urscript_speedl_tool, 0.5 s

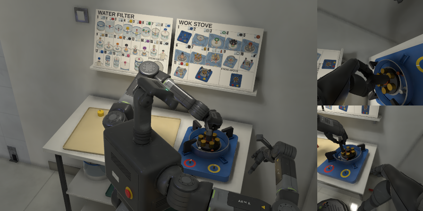R 411 1109 1199, -49 86 9, 36 11 92, 96, tips 15 -12 123, 21 106 124, 4 106 125, -13 107 122, -28 104 102. L 255 1100 1441, -14 89 44, -95 0 -31, 9, tips 14 -35 124, 23 -59 125, 6 -59 125, -11 -43 56, -22 -42 51. Base. Camera 1309, 0 56 83, 100 0 0

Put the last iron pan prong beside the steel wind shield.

speedl(in_tool([-0.002, -0.001, -0.001, 0.00, 0.00, 0.00]), a=5) # right
rq_move(0) # right
set_thumb([0.000, 0.000, 0.000]) # right
set_index([0.000, 0.000, 0.000]) # right
set_middle([0.000, 0.000, 0.000]) # right
set_ring([0.000, 0.000, 0.000]) # right
set_little([0.000, 0.000, 0.000]) # right
speedl(in_tool([0.159, -0.081, 0.020, -0.11, 0.00, -0.23]), a=5) # left
rq_move(255) # left
set_thumb([0.000, 0.000, 0.000]) # left
set_index([0.000, 0.000, 0.000]) # left
set_middle([0.000, 0.000, 0.000]) # left
set_ring([0.000, 0.000, 0.000]) # left
set_little([0.000, 0.000, 0.000]) # left
set_base([0.000, 0.000, 0.000])
